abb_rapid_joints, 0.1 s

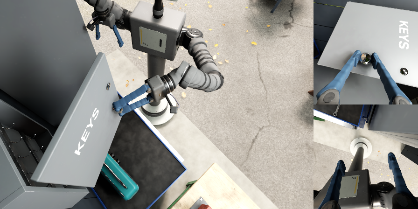R joints -21 139 67 112 -75 120 -157, 313 -172 346, 0 0 -100, 0 -100 0, 124. L joints 100 33 -51 74 -112 63 73, 728 116 534, 74 -66 -14, 10 -10 99, 31. Camera 932 301 1093, -42 -12 -90, -35 94 4
T_ROB_R: MoveAbsJ [-20.6,139.3,66.8,112.3,-75.2,119.6,-156.6], vmax, fine, tool0;
T_ROB_R: g_MoveTo 124.0;
T_ROB_L: MoveAbsJ [100.4,32.6,-50.9,73.7,-111.9,62.7,73.4], vmax, fine, tool0;
T_ROB_L: g_MoveTo 30.7;

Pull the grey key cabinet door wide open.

T_ROB_R: MoveAbsJ [-20.7,139.5,66.6,112.0,-75.4,119.6,-156.9], vmax, fine, tool0;
T_ROB_L: MoveAbsJ [98.2,35.9,-47.1,67.3,-105.2,62.5,61.7], vmax, fine, tool0;
T_ROB_L: g_MoveTo 0.1;
